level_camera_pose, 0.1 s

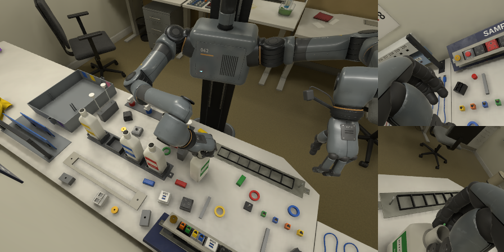R 43 599 337, -1 100 1, 97 1 25, 20, tips 17 27 124, 25 64 125, 6 63 125, -13 41 66. L 365 482 246, 0 100 0, 8 0 100, 38, tips 17 -19 124, 26 -74 125, 6 -74 124, -13 -40 66. Base. Camera 794, 0 79 61, 100 0 0
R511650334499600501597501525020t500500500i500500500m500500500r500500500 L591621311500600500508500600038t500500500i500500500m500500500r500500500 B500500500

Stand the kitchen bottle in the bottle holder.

R511642334499600501598501521003t501512497i500497498m500496498r500500497
